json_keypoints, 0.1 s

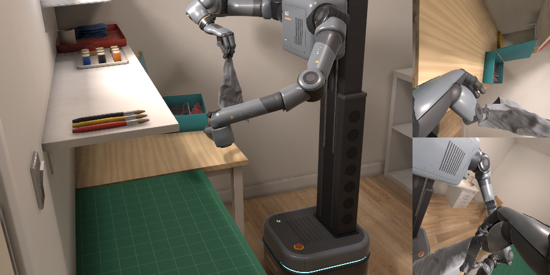R 426 25 1182, -14 16 -98, -54 82 21, 0, tips 15 44 121, 24 54 124, 6 55 124, -13 50 121. L 505 116 948, -58 -79 21, -51 55 66, 34, tips 17 -22 123, 26 -72 125, 6 -72 125, -15 -72 121. Base. Camera 979 1785 1581, -22 -90 -38, -96 27 -6
{"right": {"points": [442.4, 6.0, 1299.8, 431.3, 16.8, 1180.4, 420.5, 33.1, 1184.5], "thumb": [14.7, 44.4, 120.6], "index": [24.1, 54.1, 124.1], "middle": [5.6, 55.2, 123.8], "ring": [-12.9, 50.4, 120.9]}, "left": {"points": [574.1, 210.2, 922.1, 491.1, 130.4, 965.4, 518.7, 100.6, 930.1], "thumb": [16.6, -21.6, 123.3], "index": [25.8, -71.9, 124.6], "middle": [5.6, -71.9, 124.7], "ring": [-14.8, -72.1, 121.3]}, "base": [0.0, 0.0, 0.000]}

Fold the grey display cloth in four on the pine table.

{"right": {"points": [442.3, 6.0, 1299.9, 431.2, 16.7, 1180.5, 420.4, 33.0, 1184.6], "thumb": [19.8, 61.1, 112.9], "index": [23.3, 41.7, 118.2], "middle": [5.6, 49.0, 120.8], "ring": [-13.0, 50.3, 120.9]}, "left": {"points": [574.0, 210.2, 922.2, 490.9, 130.5, 965.5, 518.7, 100.6, 930.1], "thumb": [16.5, -21.8, 123.3], "index": [25.9, -71.8, 124.7], "middle": [5.6, -71.8, 124.7], "ring": [-14.9, -72.0, 121.3]}}
